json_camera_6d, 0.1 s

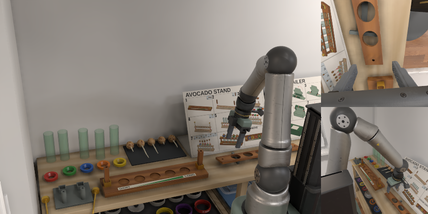R 315 145 1650, -21 90 38, 34 43 -83, 69. Base. Camera 985, 3 -89 -45
{"arm": {"position": [0.315, 0.145, 1.650], "rotation": [0.916, 0.040, 0.399, 0.344, 0.432, -0.833], "gripper": 0.069}, "base": [0.000, 0.000, 0.000]}

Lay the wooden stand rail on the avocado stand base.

{"arm": {"position": [0.364, 0.147, 1.677], "rotation": [0.923, -0.041, 0.382, 0.361, 0.430, -0.827], "gripper": 0.069}, "base": [0.000, 0.000, 0.000]}
